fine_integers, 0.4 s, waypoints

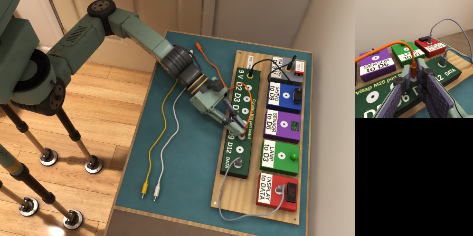R 775 39 929, 80 -46 -38, -49 -87 1, 11. Base. Camera 712 -429 1786, -11 47 -88, 98 21 -1
77520,3943,92855,23107,-5999,15511,1065,0,0,0

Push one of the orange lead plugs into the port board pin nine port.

77526,3944,92410,23225,-6015,15365,0,-17,2,-1
